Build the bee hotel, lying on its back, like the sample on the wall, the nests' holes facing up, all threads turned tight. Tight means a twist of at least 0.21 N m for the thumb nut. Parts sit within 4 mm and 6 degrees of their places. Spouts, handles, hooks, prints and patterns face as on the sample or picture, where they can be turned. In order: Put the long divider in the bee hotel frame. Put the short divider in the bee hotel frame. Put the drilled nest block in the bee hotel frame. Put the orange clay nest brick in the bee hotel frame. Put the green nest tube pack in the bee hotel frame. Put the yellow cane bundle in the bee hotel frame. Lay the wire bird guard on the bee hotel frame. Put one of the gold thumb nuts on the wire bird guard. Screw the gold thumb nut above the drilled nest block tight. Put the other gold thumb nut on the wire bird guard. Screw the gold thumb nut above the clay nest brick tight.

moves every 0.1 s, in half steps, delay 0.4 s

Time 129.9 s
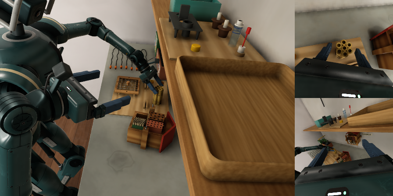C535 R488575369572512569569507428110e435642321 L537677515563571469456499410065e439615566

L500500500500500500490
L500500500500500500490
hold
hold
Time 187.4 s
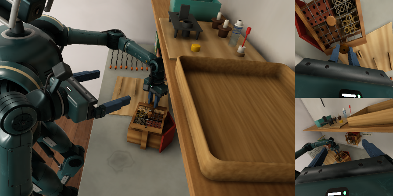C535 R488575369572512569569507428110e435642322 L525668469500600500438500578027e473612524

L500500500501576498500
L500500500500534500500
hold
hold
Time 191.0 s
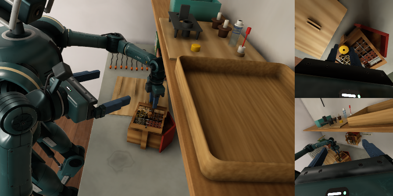C535 R488575369572512569569507428110e435642322 L525668469500600500532500405036e473617523

hold
L500500500500540500500
L500500500500580500500
L500500500500596500500
L500500500502596501500
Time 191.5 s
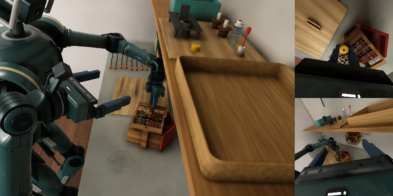C535 R488575369572512569569507428110e435642322 L525668469500600500532500405026e473617523

L500500500502596501500
L500500500502596501500
L500500500502596501500
L500500500503596500500
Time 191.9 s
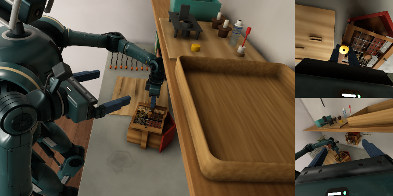C535 R488575370572512569569507428110e435642322 L525668469500600500469500405026e473616524

L500500500503596500500
L500500500503598500500
L500500500501598498500
L500500500501596498500
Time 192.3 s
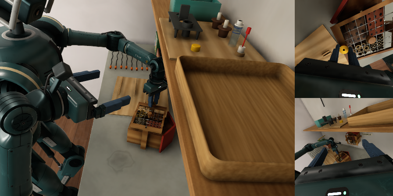C535 R487575370572512569569507428110e435642322 L525668469500600499420500440026e473615524

L500500500501596498500
L500500500501598498500
L500500500501598498500
L500500500501592498500
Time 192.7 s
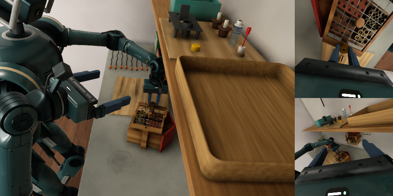C535 R488575369572512569569507428110e435642322 L525668469500600499401500516026e473613524

L500500500501572498500
L500500500501552498500
L500500500501540498500
L500500500501538498500
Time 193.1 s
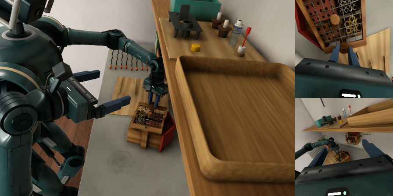C535 R488575370572512569569507428110e435642322 L525668469500600499435500576026e473612524

L500500500501538498500
L500500500503538500500
L500500500502538501500
L500500500500538500500
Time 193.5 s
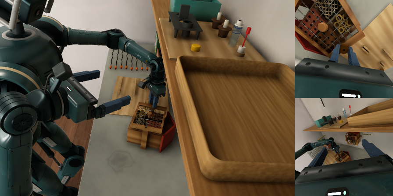C535 R488575370572512569569507428110e435642322 L525668469500600499464501593026e473612524

L500500500500538500500
L500500500500536500500
L500500500501528498500
L500500500500500500500
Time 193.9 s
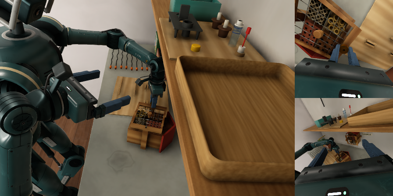C535 R487575369572512569569507428110e435642322 L525668469500600499491501600026e473612524

hold
hold
hold
hold
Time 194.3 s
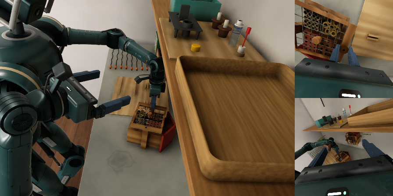C535 R488575370572512569569507428110e435642322 L525668469500600499507501600026e473612524

L500500500500498500500
L500500500500504500500
L500500500500510500500
L500500500500510500500
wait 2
L500500500500504500514
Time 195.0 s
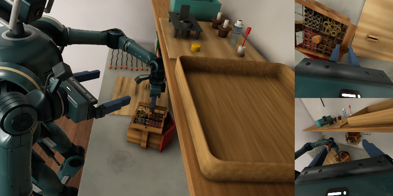C535 R488575369572512569569507428110e435642322 L525668469500600499505500600026e473612524

hold
hold
hold
L500500500500478500500
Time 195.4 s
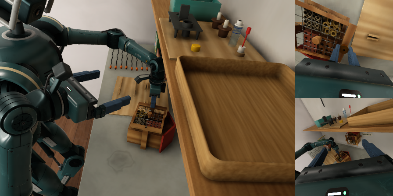C535 R488575369572512569569507428110e435642322 L525668469500600499508501600027e473612524

L500500500500436500500
L500500500499404502500
L500500500499394502500
L500500500500394500500
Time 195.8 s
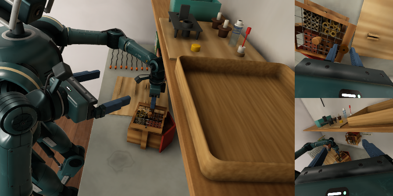C535 R488575369572512569569507428110e435642322 L525668469500600499510501600040e473612524

L500500500500392500500
L500500500498392499500
L500500500498394499500
L500500500500394500500
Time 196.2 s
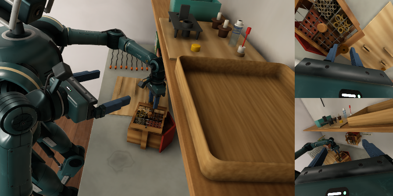C535 R488575369572512569569507428110e435642322 L525668469499600499443500582040e473612524

L500500500499392502500
L500500500499392502500
L499502502500394500500
L500502500500394500500
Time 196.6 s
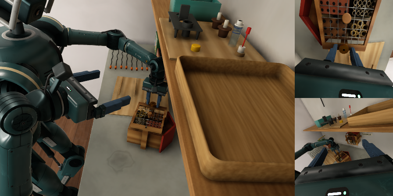C535 R488575369572512569569507428110e435642322 L525668469500600499404501528040e473613524

L500500500500394500500
L500498500500416500500
L500500500500458500500
hold
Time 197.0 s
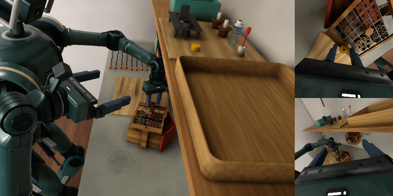C535 R488575370572512569569507428110e435642322 L525668469500600500418500443040e473614524

hold
hold
L498482499
L500462500
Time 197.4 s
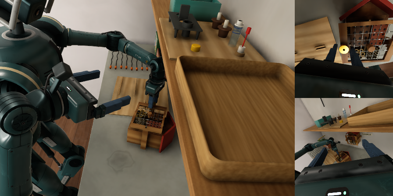C535 R488575369572512569569507428110e435642322 L525668469500600500453500412040e473615524

L499446504498500499500
L500444514498498496500
L503464544495492489500
L504494574493488485500
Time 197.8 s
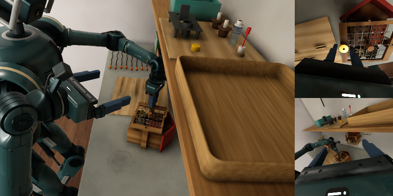C535 R488575369572512569569507428110e435642322 L525664469500600500453500412040e473613524

L507520595491486481500
L507532602490484479508
L506536607490484476500
L505536608492484477500
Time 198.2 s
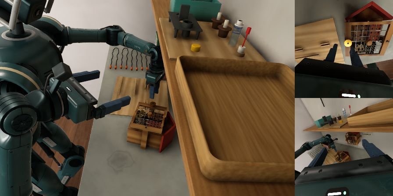C535 R487575369572512569569507428110e435642322 L525657476505600497456500410040e472610529

L505536608492484477500
L506534607493484475500
L505534608496482475500
L506536609496482475500
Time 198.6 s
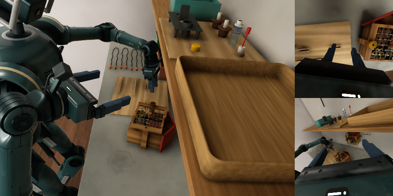C535 R488575369571512569569507428110e435642322 L527663498522597492467500406048e460614548

L506536609494484477500
L506534609497484476500
L505532608498484474500
L505532608498484474500
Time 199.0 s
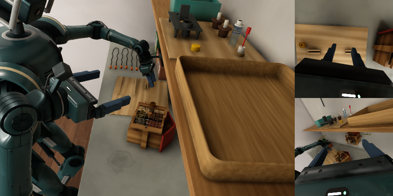C535 R487575369572512569569507428110e435642322 L528672524542590492481500402048e439619565

L504530606499484477500
L504528596498486479500
L503522573500490483500
L502516553501492488500
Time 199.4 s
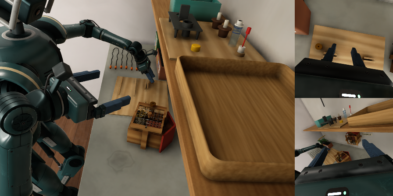C535 R488575369572512569569507428110e435642322 L529678544557582495491500400048e429620570

L501510533501494491500
L501506523
L499504512500498497500
L500502507
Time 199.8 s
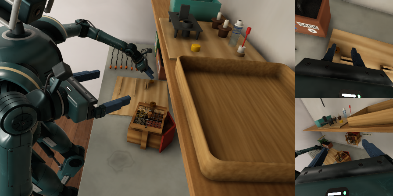C535 R487575370572512569569507428110e435642322 L530684562568573500500500400048e422621572

hold
hold
L500500500
hold
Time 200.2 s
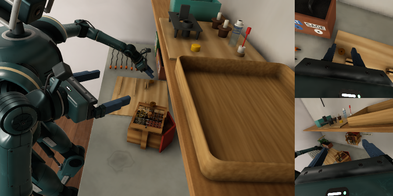C535 R488575369572512569569507428110e435642322 L530685567571571502503500400048e420622572

hold
L503514500e508498499
L506528499
L508542499
L507552500499502502500
L504546501
